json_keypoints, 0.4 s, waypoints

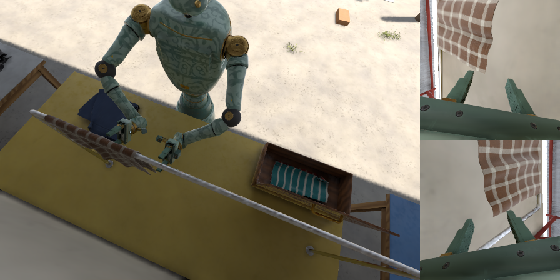R 648 -120 289, 81 0 58, -58 -1 81, 60. L 653 125 286, 81 0 58, 58 1 -81, 59. Base. Camera 810 356 1073, -39 -9 -92, -36 93 6
{"right": {"points": [549.8, -120.2, 219.5, 670.8, -119.6, 256.5, 624.2, -120.7, 321.9]}, "left": {"points": [555.6, 125.4, 216.0, 676.2, 125.2, 253.6, 630.1, 124.5, 318.1]}, "base": [0.0, 0.0, 0.000]}

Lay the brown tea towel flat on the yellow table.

{"right": {"points": [602.4, -123.9, 236.8, 715.8, -123.2, 292.9, 659.1, -124.2, 349.9]}, "left": {"points": [611.3, 120.6, 236.5, 724.3, 120.6, 293.2, 668.4, 120.2, 349.3]}}
